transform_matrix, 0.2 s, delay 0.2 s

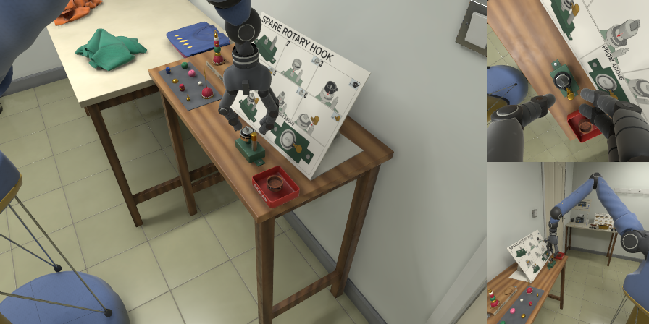R 435 -688 118, 1 -3 -100, 23 -97 3, 43, tips 0 -34 177, 15 32 178, -15 32 178. Base. Camera -296 -925 738, 67 24 -70, 30 -95 -4
matrix: 0.974 0.225 0.012 0.435 0.225 -0.974 -0.027 -0.688 0.005 0.029 -1.000 0.118; gripper: 0.043; thumb: 0.000 -0.034 0.177; index: 0.015 0.032 0.178; middle: -0.015 0.032 0.178
base: 0.000 0.000 0.000

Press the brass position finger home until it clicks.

matrix: 0.968 0.211 0.138 0.454 0.232 -0.961 -0.154 -0.654 0.100 0.181 -0.978 0.193; gripper: 0.055; thumb: 0.000 -0.039 0.177; index: 0.015 0.038 0.178; middle: -0.015 0.038 0.178
